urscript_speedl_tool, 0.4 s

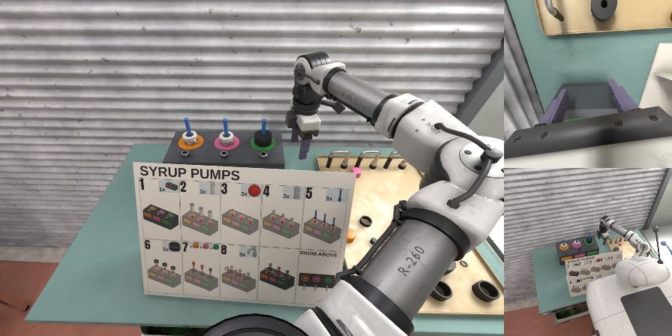R 136 427 537, 0 100 1, 16 1 -99, 69. Base. Camera 567, 0 69 72, 100 0 0

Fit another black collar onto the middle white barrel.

speedl(in_tool([0.192, 0.099, 0.119, 0.00, -0.01, -0.50]), a=5)
rq_move(96)
set_base([0.000, 0.000, 0.000])
